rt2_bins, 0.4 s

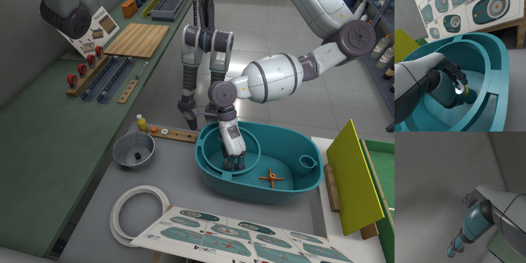R 727 -32 779, 68 60 -43, 70 -71 11, 119, tips 21 -14 152, 30 130 154, 6 130 155. L 568 325 84, 2 -1 -100, -64 -77 0, 25, tips 15 -35 153, 41 -76 155, 10 -84 154. Camera 973 385 749, -57 -26 -78, -38 92 -2

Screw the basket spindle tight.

0 128 128 128 128 128 128 0 128 128 128 128 128 128 128 128 128 128 128 128 128 128 128 219 133 122 127 122 129 128 126 135 128
